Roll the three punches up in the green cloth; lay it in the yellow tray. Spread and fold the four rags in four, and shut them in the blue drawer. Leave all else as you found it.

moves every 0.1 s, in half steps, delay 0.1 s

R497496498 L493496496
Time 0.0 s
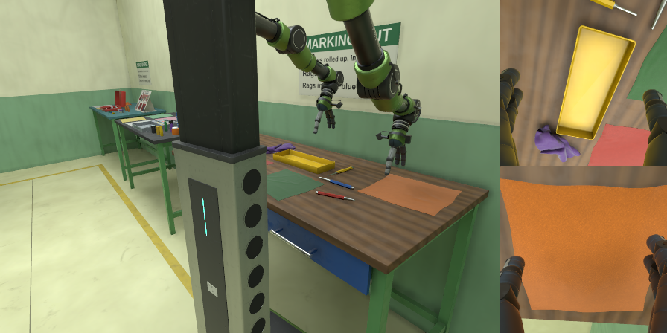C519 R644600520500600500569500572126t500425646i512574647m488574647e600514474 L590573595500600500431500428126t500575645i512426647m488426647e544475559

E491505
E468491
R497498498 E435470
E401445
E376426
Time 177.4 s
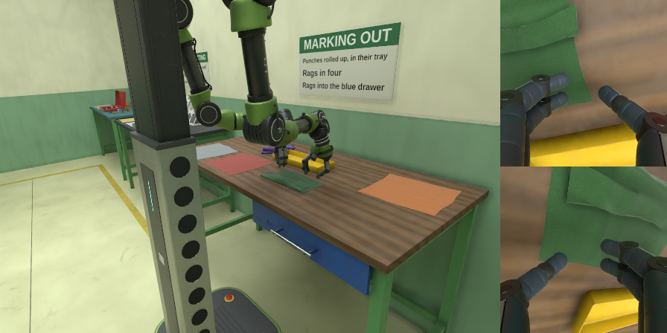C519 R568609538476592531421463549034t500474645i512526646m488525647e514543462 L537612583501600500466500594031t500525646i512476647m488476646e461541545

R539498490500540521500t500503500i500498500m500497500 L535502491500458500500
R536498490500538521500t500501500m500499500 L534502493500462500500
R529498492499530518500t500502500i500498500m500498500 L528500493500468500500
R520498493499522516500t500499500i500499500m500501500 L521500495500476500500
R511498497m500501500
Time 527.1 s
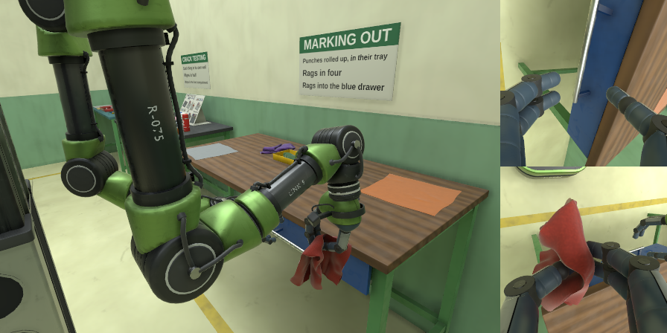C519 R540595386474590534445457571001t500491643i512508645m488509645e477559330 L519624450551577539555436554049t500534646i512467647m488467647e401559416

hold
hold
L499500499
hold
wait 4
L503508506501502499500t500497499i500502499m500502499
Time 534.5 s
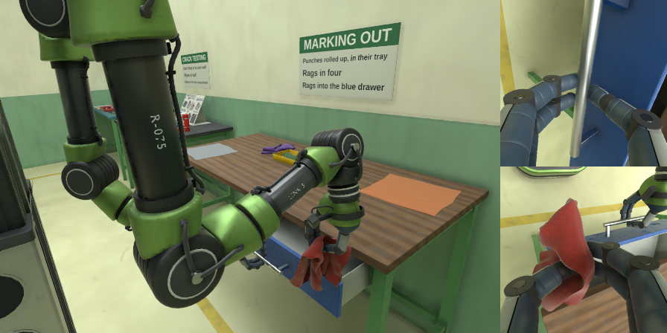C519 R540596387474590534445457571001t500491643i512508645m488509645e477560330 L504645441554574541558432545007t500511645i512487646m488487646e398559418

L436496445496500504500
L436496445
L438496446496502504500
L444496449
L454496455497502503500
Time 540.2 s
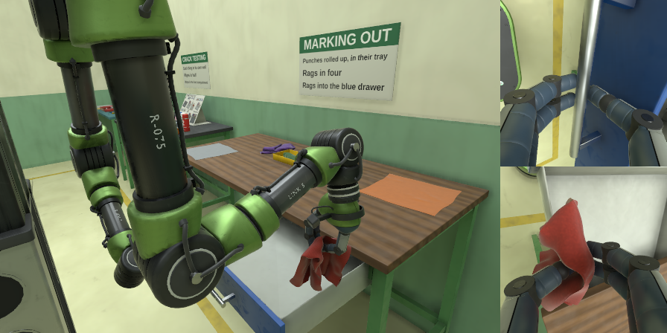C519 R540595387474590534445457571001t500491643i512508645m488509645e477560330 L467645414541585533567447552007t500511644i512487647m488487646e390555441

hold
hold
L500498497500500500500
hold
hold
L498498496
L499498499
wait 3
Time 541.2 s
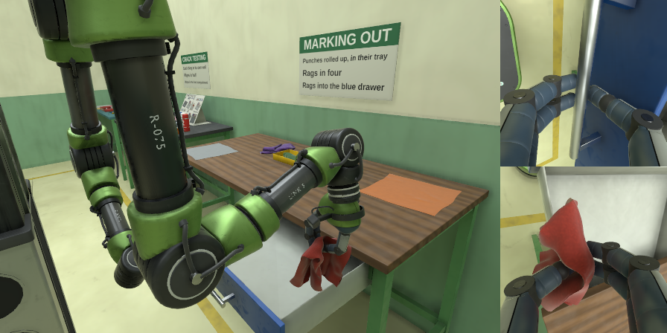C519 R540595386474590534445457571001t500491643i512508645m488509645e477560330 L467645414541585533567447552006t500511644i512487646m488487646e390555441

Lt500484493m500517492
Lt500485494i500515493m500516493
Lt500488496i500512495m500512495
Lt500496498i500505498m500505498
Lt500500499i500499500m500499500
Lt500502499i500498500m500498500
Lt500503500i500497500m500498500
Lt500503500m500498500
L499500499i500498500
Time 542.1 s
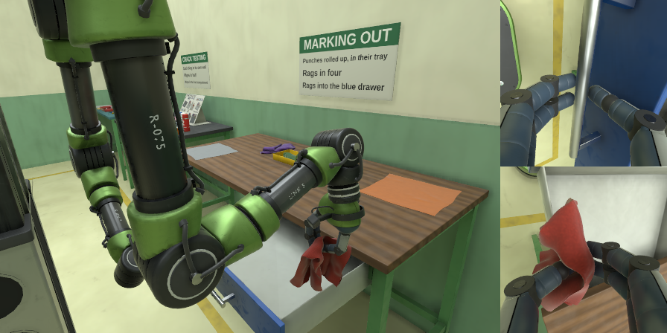C519 R540595386474590534445457571001t500491643i512508645m488509645e478560330 L467645414541585532567447552014t500515644i512484647m488483647e389555441

hold
Lt500504500i500497500m500497500
Lt500506501i500496500m500496500
Lt500506501i500496500m500496500
hold
L499498499t500504500i500497500m500497500
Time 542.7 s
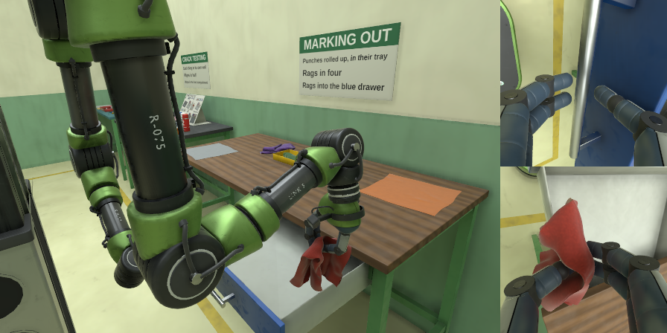C519 R540596386474590534445457571001t500491643i512508645m488509645e478560330 L467645414541585533567447552025t500521645i512479647m488479647e389555441

R498500509 L497490492t500504500i500497500m500497500
R495502523 L492482485497500500500
R494502548 L488470481
R492504571 L482458481
R490506585 L483452490497498500500
R486508593 L483448501496496502500
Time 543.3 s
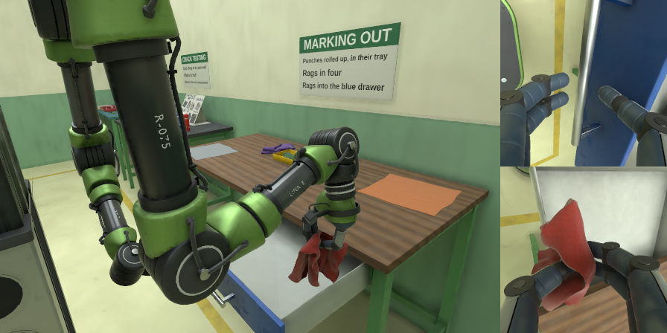C519 R539596394474590534445457571001t500491643i512508645m488509645e481560334 L465640411541585531567448553032t500525645i512476647m488476647e390554444

R480510593499500499500 L487446515492490503500
R478510593 L490444526489486503500
R475512593497500497500 L493442534486484504500
R473512592 L495442538485482505500
R473512592497500497500 L493442540485482505500
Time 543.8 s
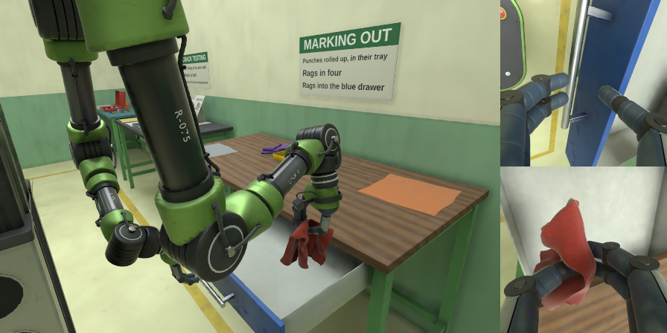C519 R535599413474591533445458572001t500491643i512508645m488509645e486558343 L463629415537588528564453561032t500525645i512476647m488476647e381550449

R473512592 L495444541485482505500
R475514590497500497500 L495444544485482505500
R477518585497500497500 L498446550482482505500
R479520573497500497500 L499450558479482505500
R480524560497500494500 L502454564478484504500
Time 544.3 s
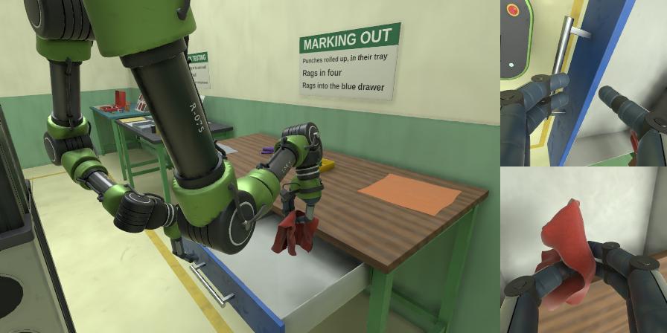C519 R530602431476592530444461573001t500491643i512508645m488509645e490555354 L462619424530593522557464574032t500525645i512476647m488476647e365545443

R483526552497500494500 L502456569475484504500
R484528545496500496500 L505458572475486504500
R487528545496500496500 L505458575475484504500
R485530546496500496500 L507456579475484504500
R485532549496500496500 L508454583475482504500
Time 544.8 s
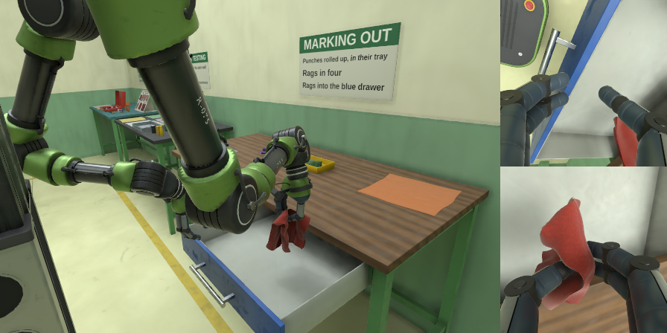C519 R527608442479594528443465574001t500491643i512508645m488509645e491552362 L462611437525597507550481584032t500525645i512476647m488476647e356544410

R484532550496500496500 L509452589473482506500
R485532549496500496500 L507454587472482507500
R485528543496500496500 L504458576475484507500
R489520533 L501468558480488507500
R491512519 L499480534
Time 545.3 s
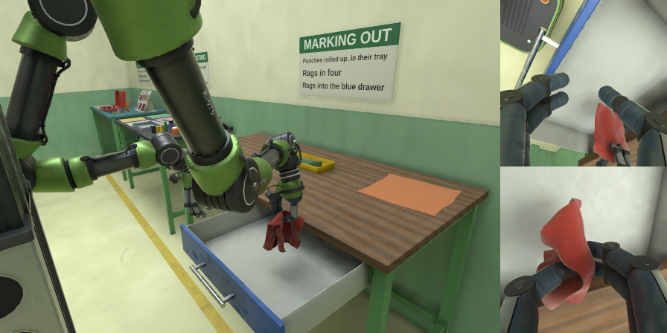C519 R524614451481595524442469575001t500491643i512508645m488509645e492548372 L463602453521597492539499592032t500525645i512476647m488476647e375551392

hold
R497500500 L497494503
L499496499500500500500
hold
hold
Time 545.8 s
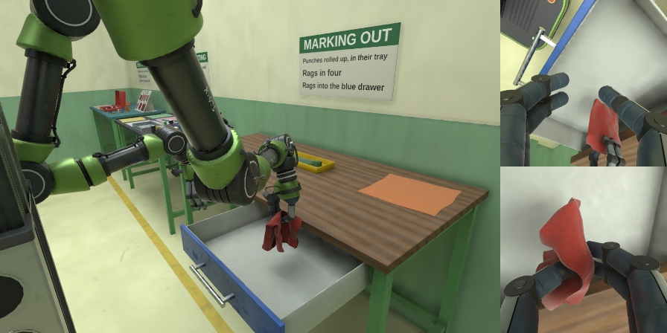C519 R523615453482595524442470575001t500491643i512508645m488509645e492547373 L463600457520597489538503593032t500525645i512476647m488476647e378552392

hold
hold
hold
R501498499
hold
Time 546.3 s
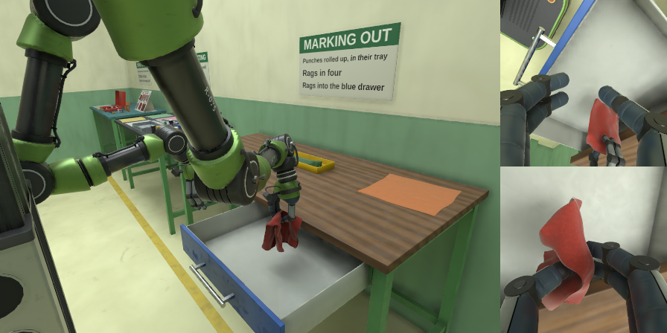C519 R523615453482595524442470575001t500491643i512508645m488509645e492547373 L463600457520597489538503593032t500525645i512476647m488476647e378552392

hold
hold
R500498497
hold
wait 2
R500500497
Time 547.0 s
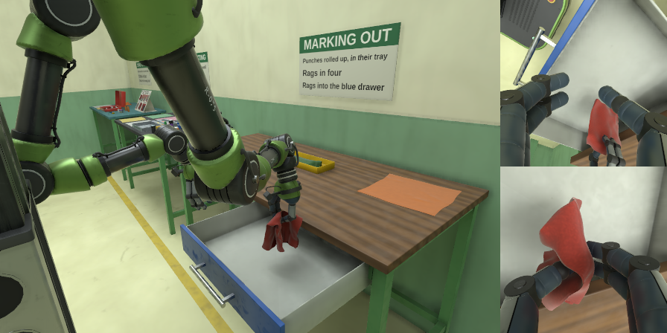C519 R523615453482595524442470575001t500491643i512508645m488509645e492547373 L463600457520597489538503593032t500525645i512476647m488476647e378552392

R499508499499500499500
R497520500
R497534503
R497546503
R499554501
R501556499501500501500
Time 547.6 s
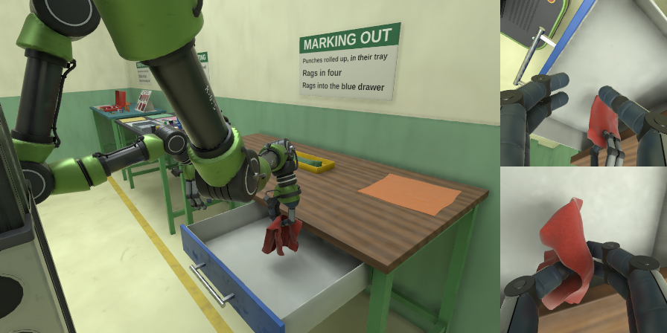C519 R523621454482596523442471576001t500491643i512508645m488509645e493546375 L463600457520597489538503593032t500525645i512476647m488476647e378552392

R508554491506500503500
R515552484507500504500
R520550475510500507500
R524548468512500508500
R525544466515500511500
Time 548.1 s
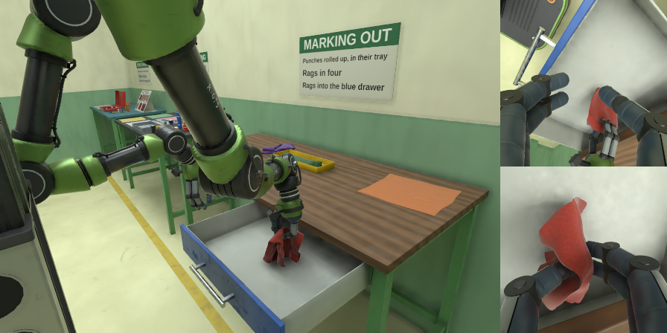C519 R525632452479594527442466574001t500491643i512508645m488509645e495546374 L463600457520597489538503593032t500525645i512476647m488476647e378552392

R528544463515500511500
R528544463516500512500
R528542463517500510500
R529542462517500510500
R529540462516502512500
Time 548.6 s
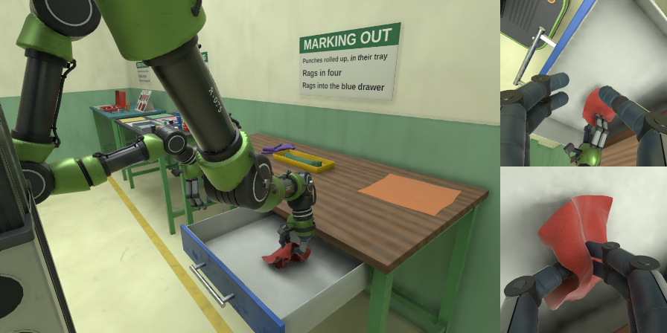C519 R531641445472589536445454570000t500491643i512508645m488509645e498548368 L463600457520597489538503593032t500525645i512476647m488476647e378552392

R531540460516500512500
R531536460518500513500
R527530465517500510500
R521524471513500509500
R512514481509502505500m500486494
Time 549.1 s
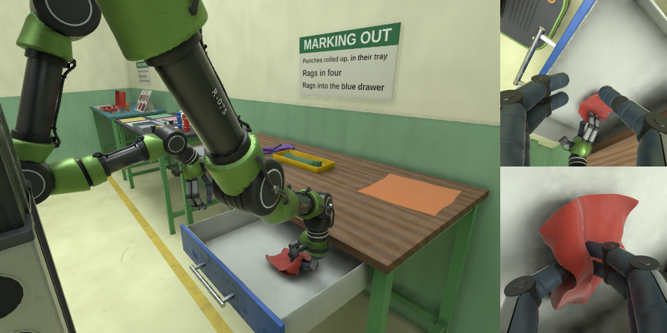C519 R537648439464581546450442564000t500491643i512508645m488509645e503548365 L463600457520597489538503593032t500525645i512476647m488476647e378552392

R507506490
hold
hold
hold
hold
Rt500515493i500488495m500487494
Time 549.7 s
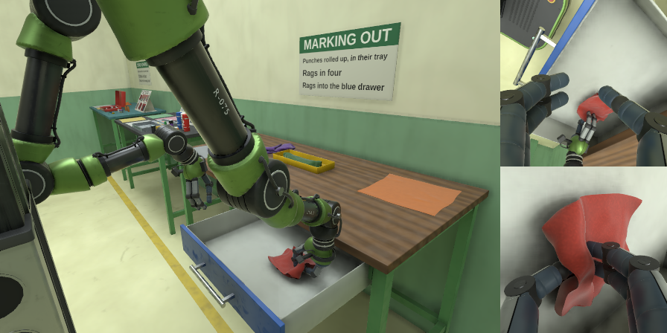C519 R538650437463579548452439563001t500491643i512508645m488510646e504548364 L463600457520597489538503593032t500525645i512476647m488476647e378552392

Rt500513494i500489495m500488495
Rt500512494i500490495
Rt500508497i500493497m500492497
R500498497t500499501i500501500m500500499
R500496497t500493502i500506501m500505501
Rt500492502i500507501m500506501
Rt500492502i500506501m500506501
Rt500494502i500506501m500506501
Rt500497500m500504500
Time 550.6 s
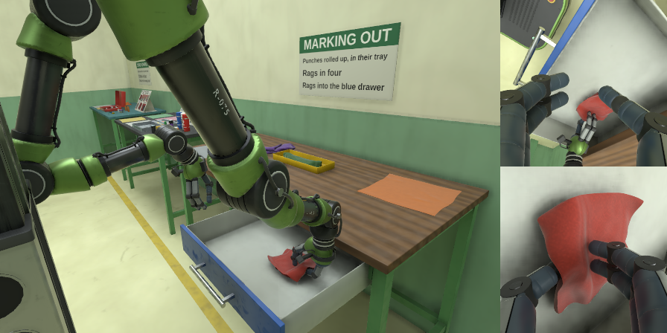C519 R538649437463580548452439563015t500483645i512515646m488515646e504548364 L463600457520597489538503593032t500525645i512476647m488476647e378552392

R500498497t500498500m500502500
Ri500501500
Rt500497500i500503500m500503500
R500496497
hold
hold
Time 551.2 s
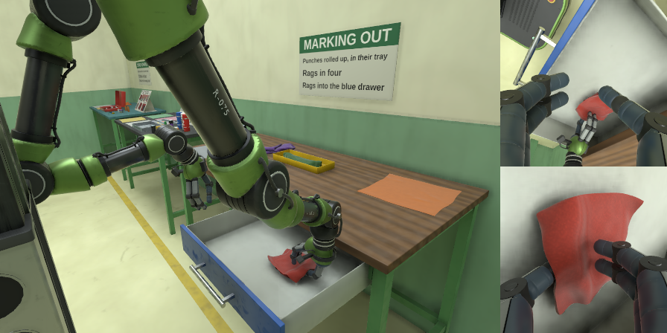C519 R538649437463580548452439563024t500479645i512520647m488520647e504549364 L463600457520597489538503593032t500525645i512476647m488476647e378552392

Rt500497500i500503500m500503500
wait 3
R501496499t500498500i500502500m500502500
R504496493
R509494487t500498500i500502500m500502500
R515494478
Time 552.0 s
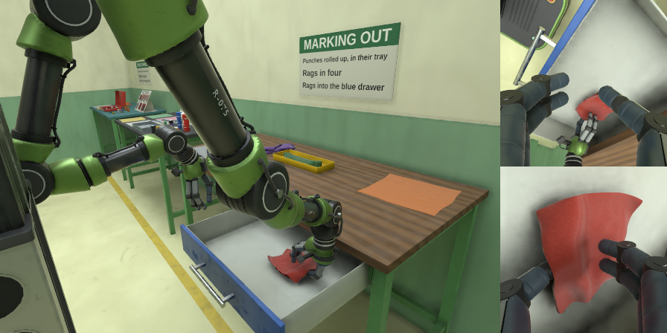C519 R539649436463579548452439563033t500474646i512524647m488524647e504549363 L463600457520597489538503593032t500525645i512476647m488476647e378552392

R520492472t500499500i500502500m500502500
R521492468t500499500
R522492466t500499500
R522492466t500499500
R521486468
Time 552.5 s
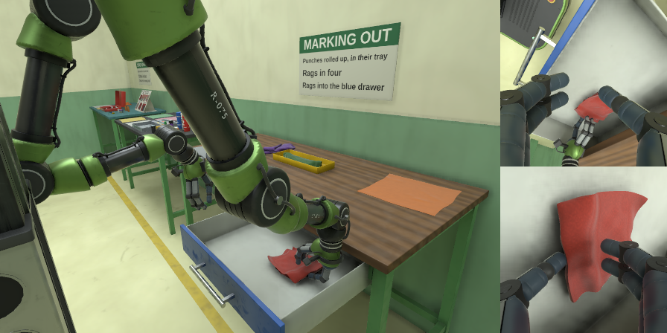C519 R543647431463579548452439563037t500473646i512527647m488527647e504550359 L463600457520597489538503593032t500525645i512476647m488476647e378552392

R513466474496498496500
R502442483491498495500
R491422492487500491500
R484410497485500489500
R482404499484500488500
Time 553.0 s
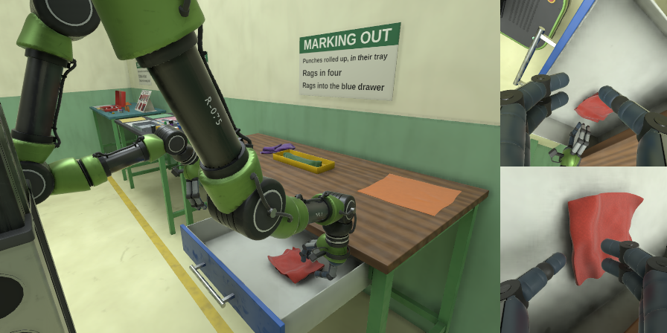C519 R545638427466583544449444565037t500472646i512527647m488527647e498554354 L463600457520597489538503593032t500525645i512476647m488476647e378552392

R482404499484500488500
R483410498485500489500
R486422498487500491500
R490448499
R493472499
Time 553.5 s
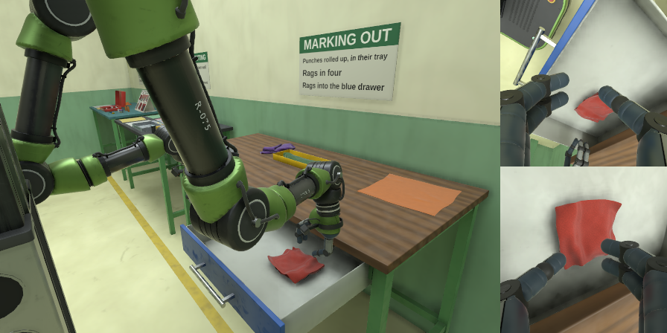C519 R542621427473589536445455571037t500472646i512527647m488527647e494555352 L463600457520597489538503593032t500525645i512476647m488476647e378552393

hold
hold
hold
R503492497501496496500 L506496503501500499500
R507482495502492491500 L514490505i500499500m500499500
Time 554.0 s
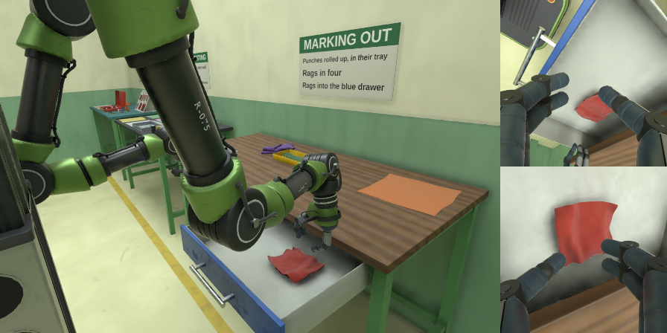C519 R541619427474590535445456571037t500472646i512527647m488527647e493555352 L463600457520597489538503593032t500525645i512476647m488476647e378552393

R512468489505482483500 L529480513506500497500
R518454486506474476500 L541472518507500495500t500501500
R522444482506468470500 L552466523508502494500
R523438480505466467500t500499500i500501500m500501500 L558462526511502494500i500499500m500499500
R525436482505464467500 L561460528512502492500t500501500
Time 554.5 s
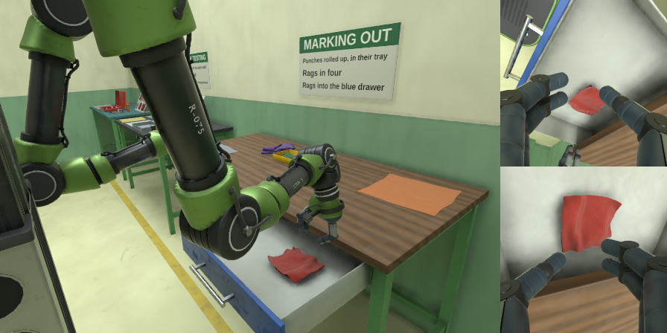C519 R545610424482592534427464559037t500472646i512527647m488527647e490557347 L471595461522597493538497592033t500526645i512475647m488475647e383555398

R526436480504464466500 L562458527512500492500t500501500m500499500
R526434480503464467500 L561458528511500491500
R524434479501464466500 L562460527510500492500t500501500i500499500m500499500
R526434480501464466500 L561460528510500492500
R524434479500464465500 L562460527511500494500t500501500m500499500
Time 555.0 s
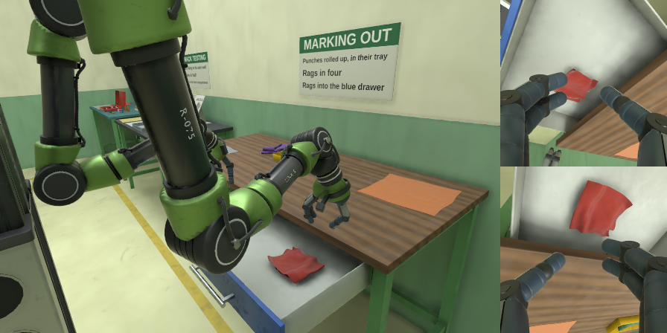C519 R551598421495594533409482537039t500471646i512527647m488527647e485558342 L484587467527596501538489592036t500527645i512474647m488474647e391558406

R526434480498464466500 L561458528512500492500
R524434479498464466500 L561458528512500492500t500501500i500499500m500499500
R526434480498464466500 L562458530512502492500
R526434480496464466500 L562460527511502494500t500501500m500499500
R526436480496466466500 L562460527510500492500
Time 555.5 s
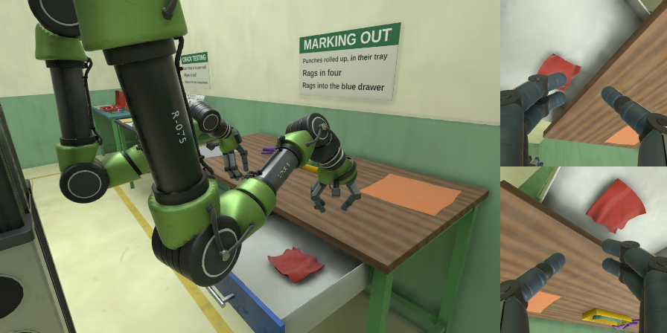C519 R557585417509594533401504513039t500471646i512527647m488527647e482559337 L497580473531595508538480590038t500528645i512473647m488473647e402560413

R526436480493466466500 L561460528510500492500i500499500m500499500
R523438480494468468500 L559460527511500491500
R522440482493470469500 L555462526511500494500
R518450484493476475500 L546468520508500494500
R514462488495482482500 L532476515507500495500
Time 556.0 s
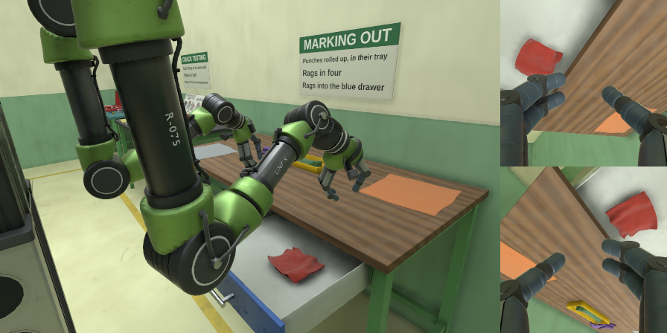C519 R562573414522592532404526491039t500471646i512527647m488527647e480560334 L508572479536592514537472589039t500529645i512472647m488472647e412560418

R507478493497488489500 L519486509
hold
hold
R499498499
L499498499
hold
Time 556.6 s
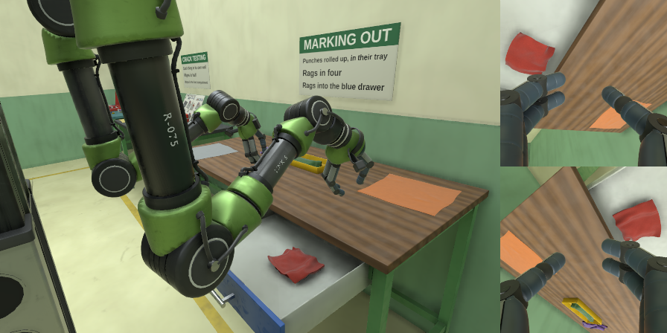C519 R563570413524592532406530486039t500471646i512527647m488527647e480560334 L511570480537592516537470588039t500529645i512472647m488472647e414560419

hold
hold
hold
R496498499
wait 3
R499500499
B500504500
B501510500
B502518500
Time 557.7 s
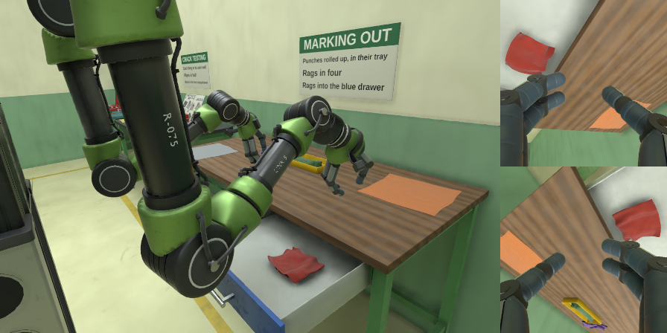C519 R563571413524592532406530486039t500471646i512527647m488527647e479560335 L511570481537592516537470588039t500529645i512472647m488472647e413560421

B503525500
B503532500
B503538499
B504544499
B505549499
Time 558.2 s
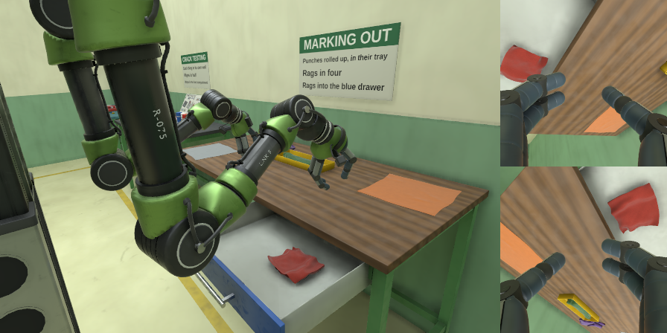C519 R554571427524592532406530486039t500471646i512527647m488527647e469560351 L502570495537592516537470588039t500529645i512472647m488472647e403560436

B506554500
B506559500
B506563500
B506566499
B507568499
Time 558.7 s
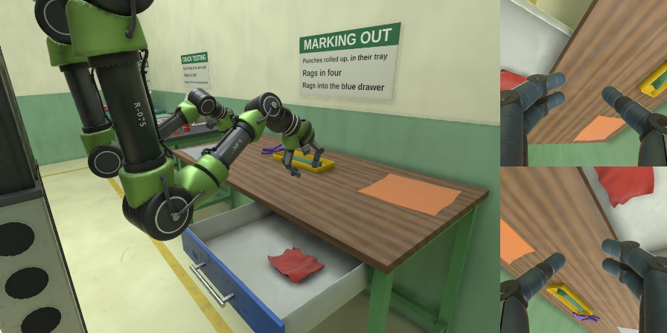C519 R540571450524592532406530486039t500471646i512527647m488527647e456560372 L488570518537592516537470588039t500529645i512472647m488472647e390560457

B507569499
B507570500
B506570500
B507570499
B507568499
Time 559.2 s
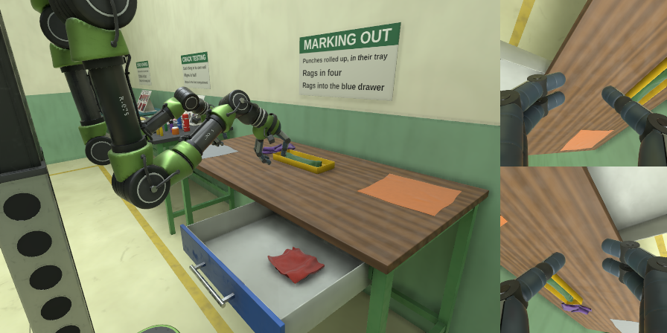C519 R518571485525592532406530486039t500471646i512527647m488527647e433560410 L466571553537592516537470588039t500529645i512472647m488472647e367560496

B506566499
B505563500
B506559500
B506554500
B505549499
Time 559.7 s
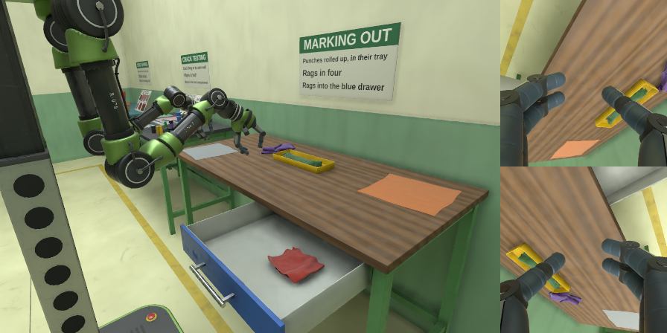C519 R500570515525592532406530486039t500471646i512527647m488527647e415560438 L448570582537592515537470588039t500529645i512472647m488472647e350560524

B504544499
B504538500
B503532500
B502525500
B502518500
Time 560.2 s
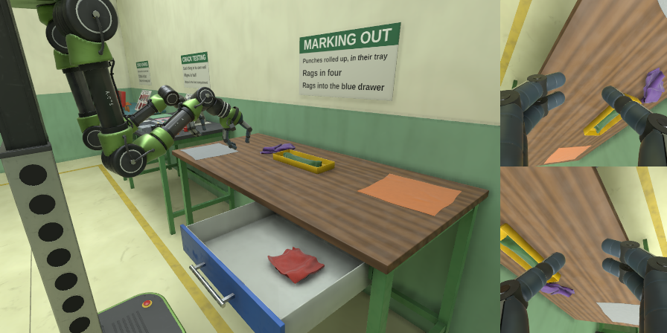C519 R489570532525592532406530487039t500471646i512527647m488527647e405560454 L437571600537592515537470588039t500529645i512472647m488472647e340560540

B501510500
B501504500
B506502500
B514505500
B524509500
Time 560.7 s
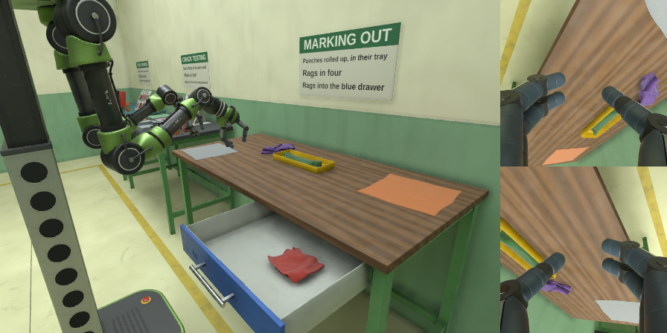C519 R488570536525591532406530487039t500471646i512527647m488527647e405560459 L436570604537591516537470588039t500529645i512472647m488472647e340560545

B532512500
B540515500
B546517500
B552519500
B555520500
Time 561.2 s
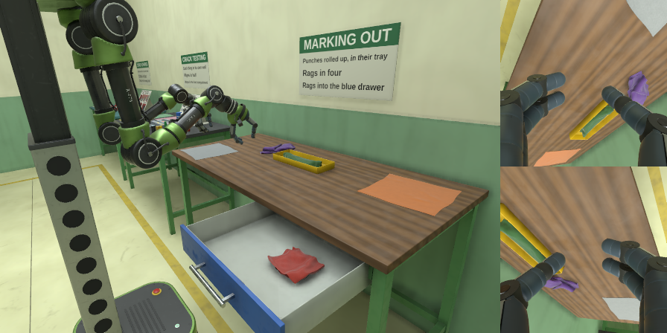C519 R500570555525592532406530487039t500471646i512527647m488527647e418560479 L448570622537592516537470588039t500529645i512472647m488472647e353560565

B557521500
B558521500
B558521501
B556520501
B552519500
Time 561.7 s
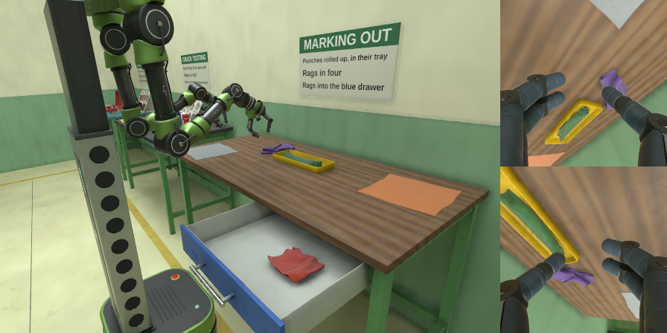C519 R518571582525592532406530486039t500471646i512527647m488527647e436560506 L466571650537592516537470588039t500529645i512472647m488472647e370560592

B548517500
B542515500
B534512500
B526509500
B517506500
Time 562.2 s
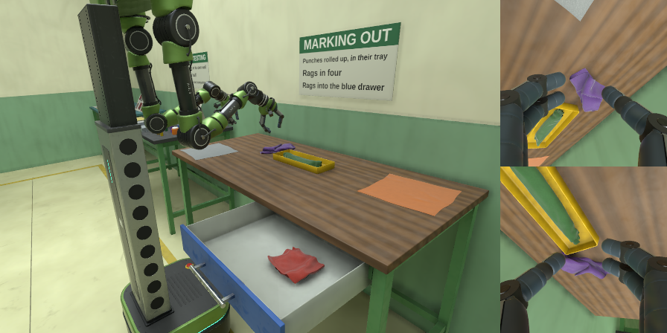C519 R531571603524592532406530486039t500471646i512527647m488527647e448560525 L479571671537592515537470588039t500529645i512472647m488472647e382560611

B509504500
hold
hold
hold
hold
